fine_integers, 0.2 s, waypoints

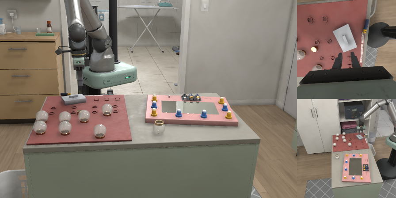R 390 -329 102, 3 1 -100, -87 50 -2, 26. Base. Camera 1679 -988 563, -72 60 -35, 63 78 3
38985,-32873,10163,-15612,26865,-120,2624,0,0,0

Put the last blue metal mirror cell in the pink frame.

33880,-34619,9863,-13280,27970,199,2624,-3,5,-1
